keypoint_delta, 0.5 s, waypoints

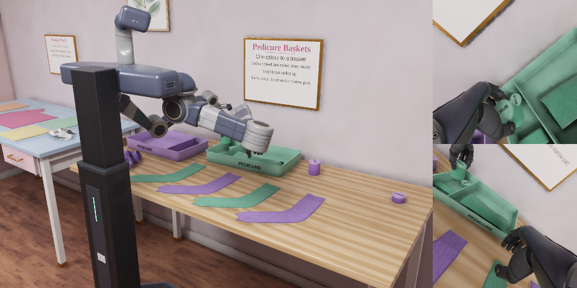R 148 598 1619, 0 100 0, 61 0 79, 39, tips 15 20 124, 21 74 126, 4 74 125, -12 74 122, -28 76 109. L 37 616 1983, 0 100 0, -60 1 -80, 47, tips 15 -16 124, 21 -77 125, 4 -79 125, -12 -72 122, -28 -73 109. Base. Camera 751, -1 32 95, 100 2 0

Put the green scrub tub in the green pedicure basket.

R500500500502500504497500497t500500500i500500500m500499500r500500500l500500500 L499546500507499512489500489t501481497i499511499m501508498r500502499l500500500 B500499500
